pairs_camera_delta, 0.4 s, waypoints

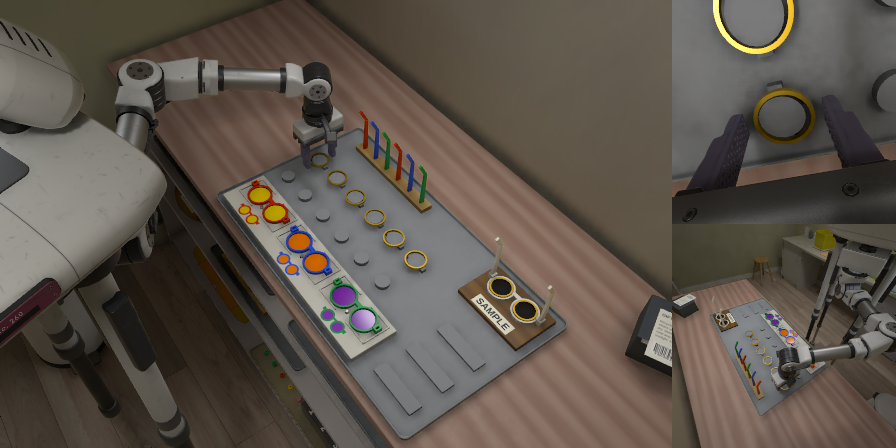R -40 -162 1589, 1 65 76, -83 43 -36, 61. Base. Camera 1134, -1 -65 -76

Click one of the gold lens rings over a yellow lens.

position x=-1 y=+0 z=+0 grip=-16
